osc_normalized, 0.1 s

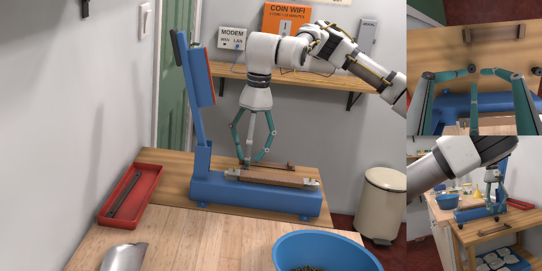R 576 54 58, 0 1 -100, -90 43 1, 33, tips 0 -23 200, 19 11 199, -20 11 200. Camera 439 1080 545, 23 -89 -39, -96 -28 8

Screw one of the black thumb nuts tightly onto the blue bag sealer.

[0.000, 0.001, -0.002, 0.000, 0.000, 0.000, 0.61, 0.000, 0.000, 0.000, 0.000, 0.000, 0.000, 0.000, 0.000, 0.000]
